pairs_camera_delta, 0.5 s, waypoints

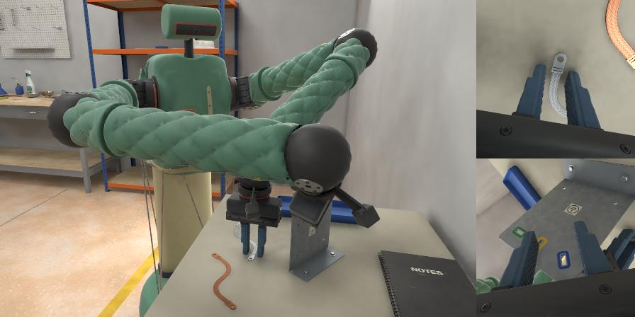R 153 90 602, 25 44 86, -52 81 -26, 40. L 34 200 719, 0 96 28, -95 -9 31, 22. Camera 409, 0 -96 -28

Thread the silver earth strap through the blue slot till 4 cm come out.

R: position x=+0 y=+0 z=+0 | L: position x=-1 y=+4 z=+1 rotation rx=-0.1 ry=+0.0 rz=+0.0 grip=-14
